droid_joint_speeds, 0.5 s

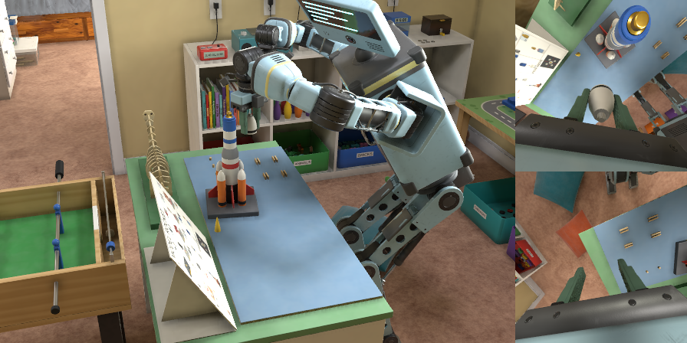R joints 131 65 -82 122 103 -102 58, 417 -302 270, 0 0 -100, 0 100 0, 59. L joints 146 38 -96 92 -69 100 5, 523 202 341, -1 0 -100, -76 -65 1, 40. Torso joints 361. Base. Camera 652 1841 1096, -8 -87 -48, -100 9 0

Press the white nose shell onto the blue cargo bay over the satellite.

[0.00, 0.00, 0.00, 0.00, 0.00, 0.00, 0.00, 0.46, 0.02, -0.63, 0.07, -0.81, 0.03, 0.16, -0.14, 0.99, 0.000, 0.000, 0.000, 0.000]
